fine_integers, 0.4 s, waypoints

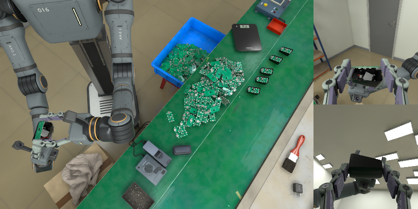R 551 -75 488, -17 42 89, 91 -28 30, 66. L 552 -43 551, -19 -97 -17, -98 20 -4, 59. Camera 763 239 1135, -37 7 -93, 17 99 1
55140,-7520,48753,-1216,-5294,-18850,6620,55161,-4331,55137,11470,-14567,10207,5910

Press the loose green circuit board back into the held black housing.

56368,-9249,49753,-1849,-6190,-18428,5688,56063,-4990,58137,8494,-17489,12934,5488
